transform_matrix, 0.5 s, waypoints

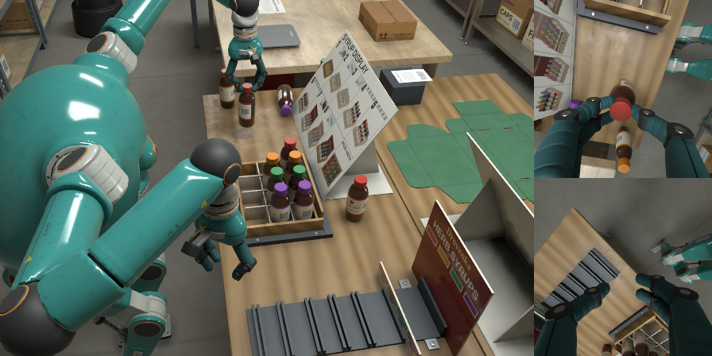R 311 -398 191, 0 0 -100, -76 65 0, 35, tips 0 -27 146, 12 25 147, -12 25 146. L 433 213 176, 0 0 -100, -99 -15 0, 18, tips 0 17 144, 12 -19 146, -12 -18 146. Base. Camera 291 -908 856, 13 73 -67, 99 -17 1
right matrix: -0.655 -0.756 0.003 0.311 -0.756 0.655 0.000 -0.398 -0.002 -0.002 -1.000 0.191; gripper: 0.035; thumb: 0.000 -0.027 0.146; index: 0.012 0.025 0.147; middle: -0.012 0.025 0.146
left matrix: 0.151 -0.989 0.004 0.433 -0.989 -0.151 0.000 0.213 0.001 -0.004 -1.000 0.176; gripper: 0.018; thumb: 0.000 0.017 0.144; index: 0.012 -0.019 0.146; middle: -0.012 -0.018 0.146
base: 0.000 0.000 0.000

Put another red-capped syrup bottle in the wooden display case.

right matrix: -0.655 -0.756 0.004 0.310 -0.756 0.655 0.001 -0.398 -0.003 -0.002 -1.000 0.191; index: 0.012 0.025 0.146
left matrix: 0.417 -0.909 -0.002 0.447 -0.909 -0.417 -0.002 0.098 0.001 0.002 -1.000 0.222; gripper: 0.003; thumb: 0.000 -0.013 0.127; index: 0.012 0.007 0.135; middle: -0.012 0.006 0.134
